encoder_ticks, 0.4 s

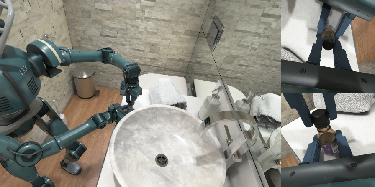R joints 51 -18 -76 56 -125 14 -11, 449 356 891, 29 93 -25, 96 -30 0, 31. L joints 60 62 -48 102 -101 106 113, 448 355 947, 1 0 -100, -98 18 -1, 23. Torso joints 367. Camera 749 -205 1608, -29 67 -68, 87 48 9
2623,1840,1182,2690,624,2202,1928,31,2727,2755,1498,3206,897,3253,3328,23,367

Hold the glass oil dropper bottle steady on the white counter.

2626,1838,1182,2687,629,2208,1930,0,2710,2745,1526,3206,886,3270,3841,0,367
